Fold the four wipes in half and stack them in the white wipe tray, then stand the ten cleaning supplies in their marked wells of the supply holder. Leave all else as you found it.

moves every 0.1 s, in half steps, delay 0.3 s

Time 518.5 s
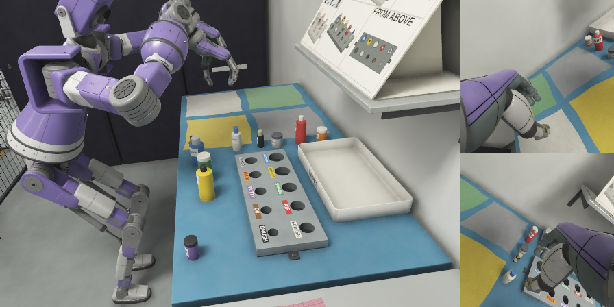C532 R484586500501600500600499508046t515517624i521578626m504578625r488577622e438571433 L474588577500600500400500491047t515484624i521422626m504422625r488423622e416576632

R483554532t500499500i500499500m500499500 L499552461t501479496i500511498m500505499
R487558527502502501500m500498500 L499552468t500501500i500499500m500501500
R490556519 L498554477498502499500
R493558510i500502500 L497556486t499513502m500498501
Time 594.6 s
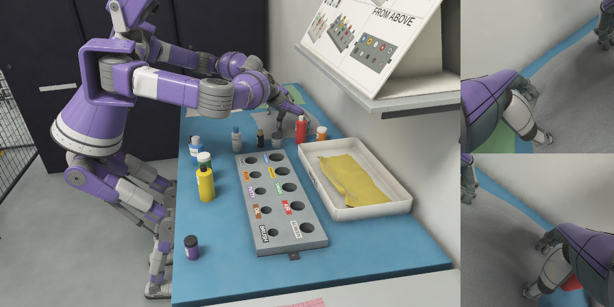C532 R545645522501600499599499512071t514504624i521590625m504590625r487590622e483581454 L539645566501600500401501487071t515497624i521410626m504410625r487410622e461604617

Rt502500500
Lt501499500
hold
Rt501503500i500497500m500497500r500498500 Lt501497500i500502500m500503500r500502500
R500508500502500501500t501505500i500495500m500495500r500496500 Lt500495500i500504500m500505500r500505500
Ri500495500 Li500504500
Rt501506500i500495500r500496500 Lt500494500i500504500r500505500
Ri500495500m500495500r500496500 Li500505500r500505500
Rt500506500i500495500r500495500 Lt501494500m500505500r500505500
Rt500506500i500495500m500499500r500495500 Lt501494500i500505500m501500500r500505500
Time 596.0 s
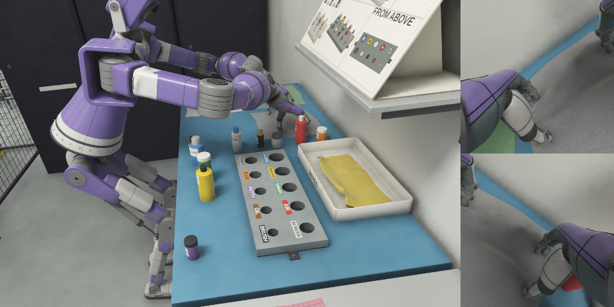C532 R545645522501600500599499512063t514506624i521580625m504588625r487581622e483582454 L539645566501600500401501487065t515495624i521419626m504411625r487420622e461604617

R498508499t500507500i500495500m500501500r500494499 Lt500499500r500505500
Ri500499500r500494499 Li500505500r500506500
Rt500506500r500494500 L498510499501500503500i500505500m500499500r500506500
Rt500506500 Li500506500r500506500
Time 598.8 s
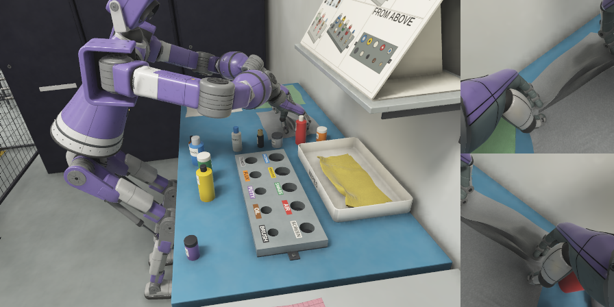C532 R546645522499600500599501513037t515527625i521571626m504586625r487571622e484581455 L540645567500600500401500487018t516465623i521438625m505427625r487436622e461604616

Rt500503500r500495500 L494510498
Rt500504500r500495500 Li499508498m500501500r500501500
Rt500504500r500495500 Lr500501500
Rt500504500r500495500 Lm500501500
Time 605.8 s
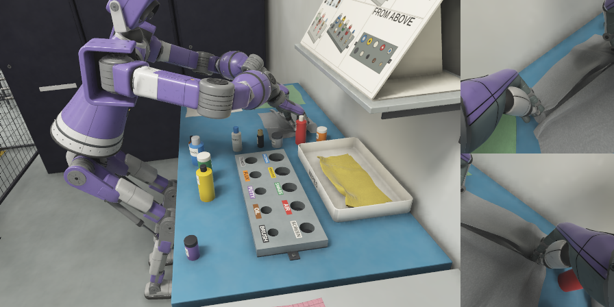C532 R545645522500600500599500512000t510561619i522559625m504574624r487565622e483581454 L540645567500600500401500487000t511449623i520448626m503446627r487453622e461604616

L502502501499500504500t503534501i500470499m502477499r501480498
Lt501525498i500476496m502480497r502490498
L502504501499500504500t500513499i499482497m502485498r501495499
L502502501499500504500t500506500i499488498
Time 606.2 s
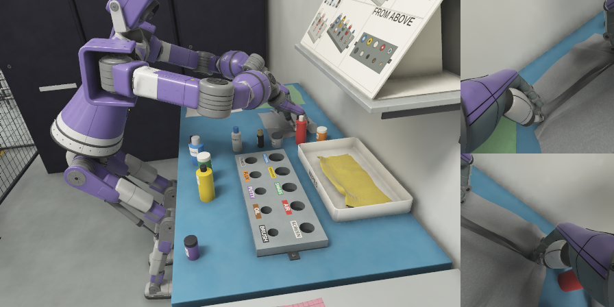C532 R545645522500600500599500512000t510561619i522558625m504574624r487565622e483581454 L540644567498600500401498487024t514470626i521432627m503428626r486426623e462603616

L502502501499500504500t500501500i499495500
L503502499499500504500t500498500i500506502
Lt500492499i501511502m499500501r500503500
L500504500t501482499i500516502m499505502
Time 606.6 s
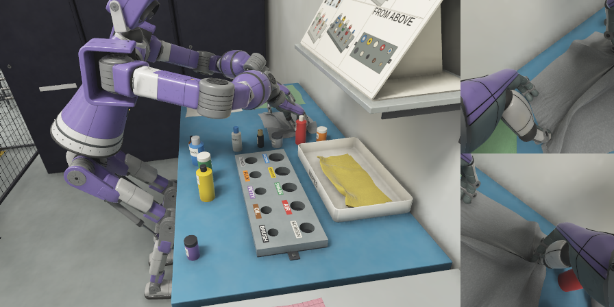C532 R545645522500600500599500512000t510562618i522557624m504575624r487565622e483581454 L540645567495600500401495487069t515493624i521407623m505411623r488415622e462603615

Lt502473496i500521500m499510501
Lt502477496i500520499m499511500r500503500
Lt499514501i501499500m500503500r500497500
Lt498523503i501490501
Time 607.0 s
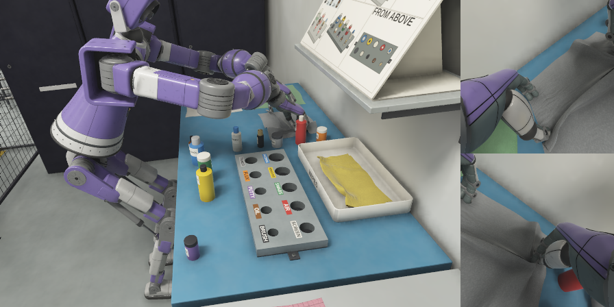C532 R545645522500600500599500512000t509562618i522556624m504575624r487565622e483581454 L540645567493600500401493487064t515488624i521409625m505409624r488416622e463603615

L500504500m500500501
L504504501i500491500m500501501
L509506501i500491500
L511506502i500491500
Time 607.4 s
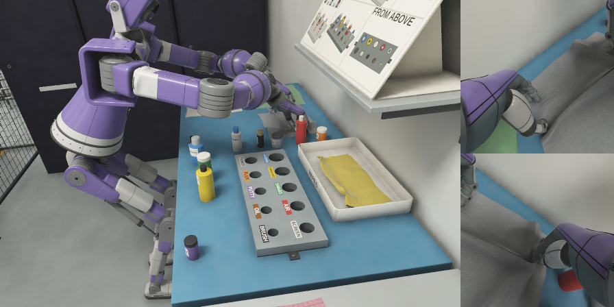C532 R545645522500600500599500512000t509562618i522556624m504575624r487565622e483581454 L540644567494600500401494487048t515481624i521423625m504415625r488416622e463603615

L513504502i500491500
L516504501i500491500
R503502499 L518504502i500492500m500497501
L519504503
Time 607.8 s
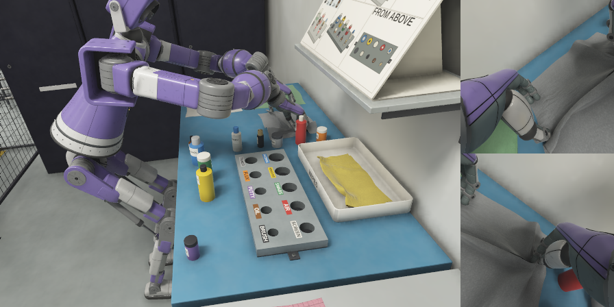C532 R545645522500600500599500512000t509562618i522556624m504575624r487565622e483581454 L541644567493600500401493487057t515490625i521419625m504418625r488415622e463602614

L521506504m500496501
L522506503
L519506503m499495501
L519506503i500496500
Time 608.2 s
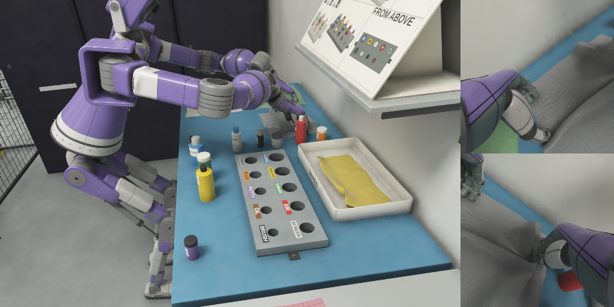C532 R546645522500600500599500512000t509562618i522556624m504575624r487565622e483581454 L544644567493600500401493487060t515490625i521414625m504418625r488415622e465602612

L518504502i500497500m499494501
L515504503
L513506502m500493501
L511506502i501500500m500493500
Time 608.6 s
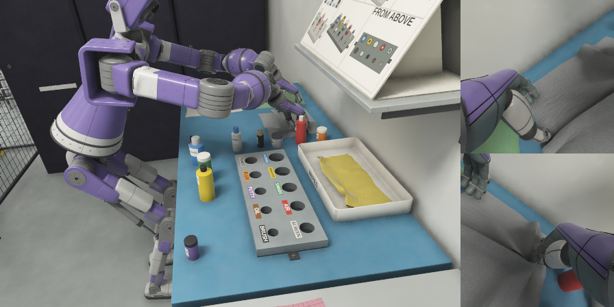C532 R546645522500600500599500512000t509562618i522556624m504575624r487565622e483581454 L548644568493600500401493487060t514491625i521414625m504418625r488415622e466601610

L508506503
Li501500500m501492500
Li500499500
hold
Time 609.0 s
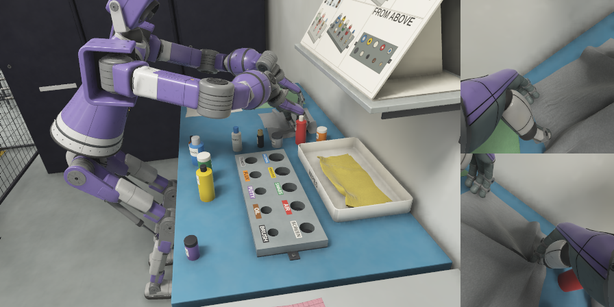C532 R545645522500600500599500512000t509562618i522556624m504575624r487565622e483581454 L551644568493600500401493487061t514491625i521413626m504417625r488415622e468600608

Li500499500m500496501
L503504499
L504504501i500500499m499497501
L509504501
L513504502m499497501
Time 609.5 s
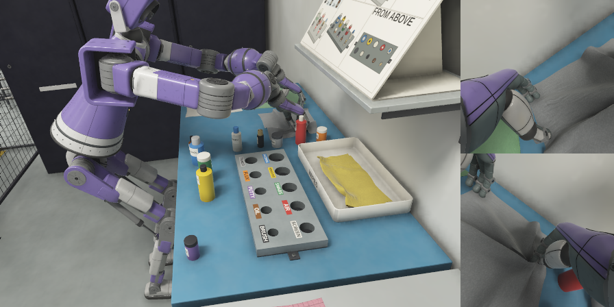C532 R546645522500600500599500512000t509562618i522556624m504575624r487565622e483581454 L551644568493600500401493487061t514491625i521415625m505414625r488415622e468600608

L518504502i499500501
L519504503
L519504503i500501501m500493501
L521506504
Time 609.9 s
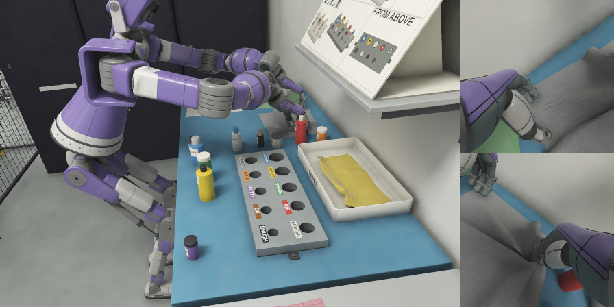C532 R546645522500600500599500512000t509562618i522556624m504575624r487565622e483581454 L553644568493600500401493487060t514491625i522415625m504417625r488415622e468599607

L521506504
L518506502i500497500
L515506503i500495500m500493501
L512504503
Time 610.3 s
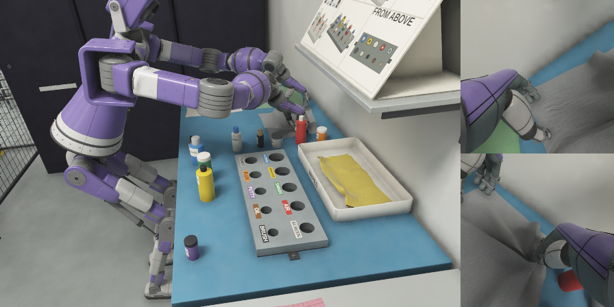C532 R546645522500600500599500512000t509562618i522556624m504575624r487565622e483581454 L557644569493600500401493487058t514491625i521419626m504416625r488415622e470598604

L508504503i500495500
Li500496499m500494500
hold
hold
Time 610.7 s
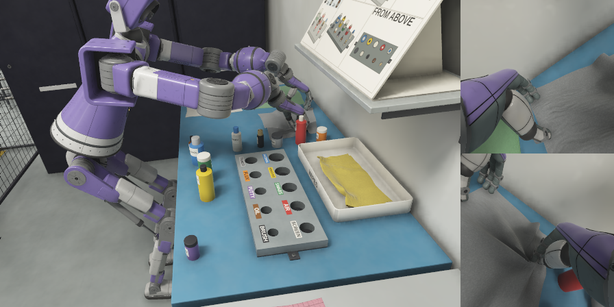C532 R546645522500600500599500512000t509562618i522556624m504575624r487565622e483581454 L559644569493600500401493487060t514491625i521416626m504415626r488415622e471597601

L500494500i500502500
L500488500498500499500
L497482501499500497500m499500500
L491480499501500496500m500505500
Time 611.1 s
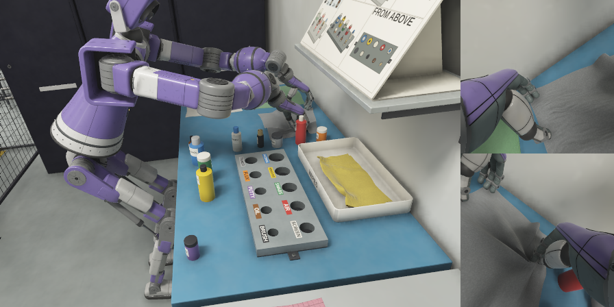C532 R546645522500600500599500512000t509562618i522556624m504575624r487565622e483581454 L560644569493600500401493487062t514491625i521413625m504414625r488415622e472597601

L482480495501500496500
L474486492501502496500m500504500
L466490490501504496500
L460494488499504497500
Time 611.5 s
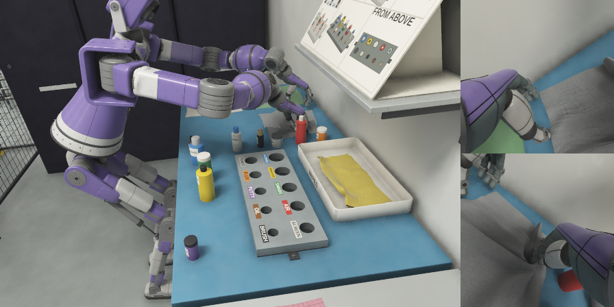C532 R546645522500600500599500512000t509562618i522556624m504575624r487565622e483581454 L558640569496600500401496487062t514491625i521415625m504413626r488415622e471596603

L464496488499504497500
L475498491
L487500494
L494502498500500500500
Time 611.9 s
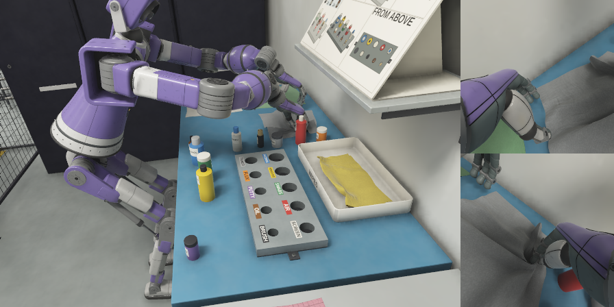C532 R546645522500600500599500512000t509562618i522556624m504575624r487565622e483581454 L551638567499600500401499490060t514491625i521415625m504415626r488415622e468599609

hold
hold
L501500498500502500500t501498500i500504501m500503500r500503500
L499502494500504500500t501496500i500506501m500505500r500505500
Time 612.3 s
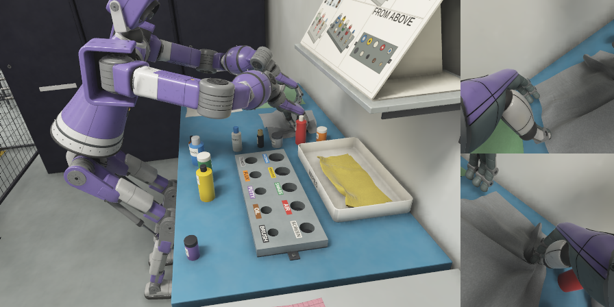C532 R546645522500600500599500512000t509562618i522556624m504575624r487565622e483581454 L548638566500600500400500490060t514491625i521415625m504415626r488415622e466600611

L495504489500508500500m500505500
L493506486500510500500t500496500i500505500m500505500r500505500
L494508487501508498500t500496500
L495510489501508498500t500494499i500504499m500502499
L496510492t500499500i500500499m500501500
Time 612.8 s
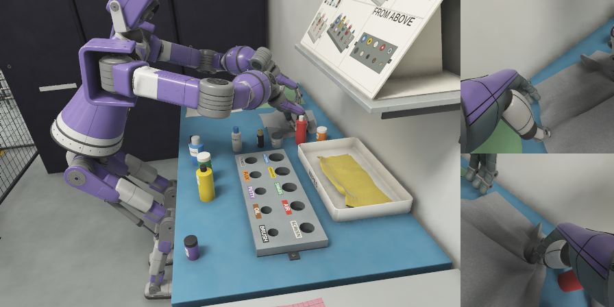C532 R546645522500600500599500512000t509562618i522556624m504575624r487565622e483581454 L548639564500600500400500493053t515488625i521420626m504420626r488419622e466601611

L496512495500504500500t500499500
L498514496t500501500i500499500
L498514499
L500512500
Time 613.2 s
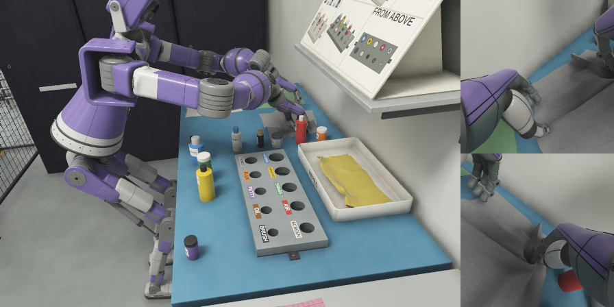C532 R546645522500600500599500512000t509562618i522556624m504575624r487565622e483581454 L547640562501600500400501499044t515483624i521424625m504423625r488422622e465602611

L502508501
hold
hold
hold
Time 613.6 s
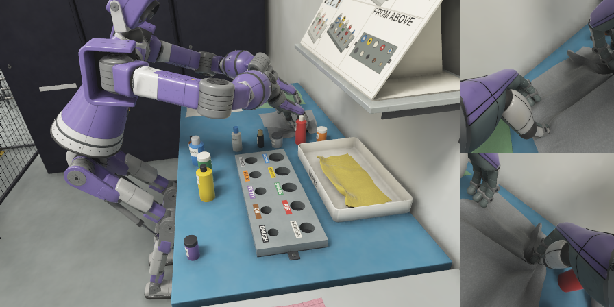C532 R546645522500600500599500512000t509562618i522556624m504575624r487565622e483581454 L546643562501600500400501500046t515483624i521423625m504423626r488422622e464603611

L500502500
L498504499
L498506499
L498506499
L500506500
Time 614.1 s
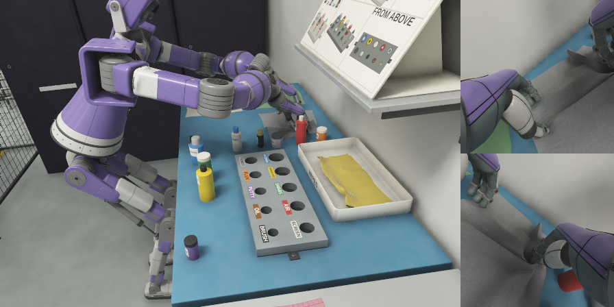C532 R546645522500600500599500512000t509562618i522556624m504575624r487565622e483581454 L546644562501600500400501500046t515484624i521423625m504423626r488422622e464603611

L500506500
L500508500
L500508500
Lm500499500
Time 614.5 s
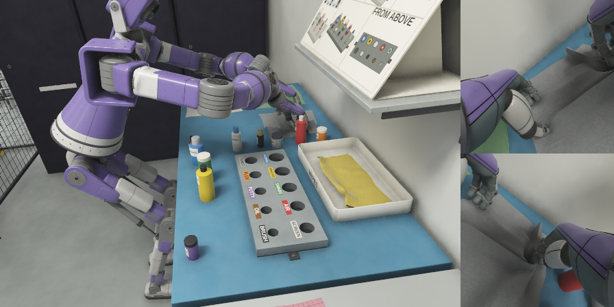C532 R546645522500600500599500512000t509562618i522556624m504575624r487565622e483581454 L546645562501600500400501500045t515484624i521423625m504423625r488422622e464604611

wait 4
Lt500500501
Li500499501
Lm501498501
Lm500499500
hold
L499508502499500502500i500500499
hold
Lm500501500
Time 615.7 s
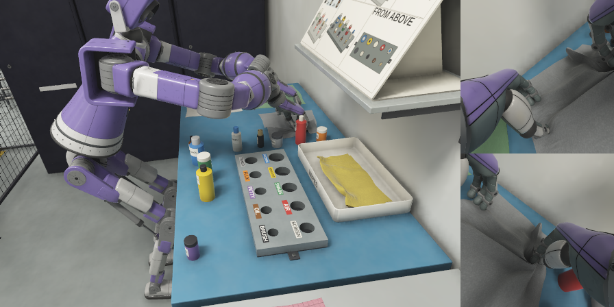C532 R546645522500600500599500512000t509562618i522556624m504575624r487565622e483581454 L546645562501600500400501500046t515484625i521423626m504422625r488422622e464604611

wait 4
L500506500t500495499i500504500m500505500r500505500
hold
Lr500505500
L497508501t500496500i500504500m500505500r500505500
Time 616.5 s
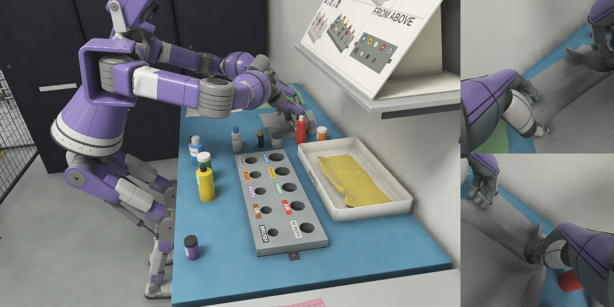C532 R546645522500600500599500512000t509562618i522556624m504575624r487565622e483581454 L546645562500600500400500500046t515483625i521423625m504422625r488422622e464604611

Lm500505500r500505500
Lt500497500i500503500m500501500r500505500
Lt500496500i500503500r500505500
Li500503501r500505500
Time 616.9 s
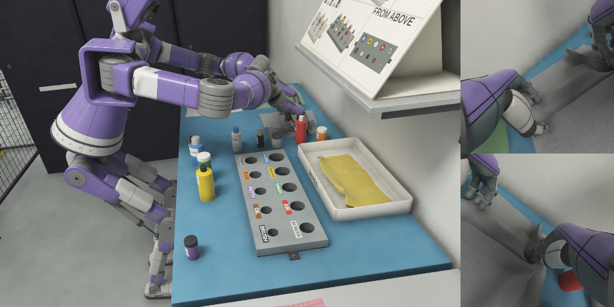C532 R546645522500600500599500512000t509562618i522555624m504575624r487565622e483581454 L547645562501600500400501500038t515479624i521428625m504424625r488429622e464604611

L499508502t500496500i500503500r500505500
Lt500495500i500504500m500501500r500505500
Lt500495500i500506500r500505500
Lt500494500r500505500
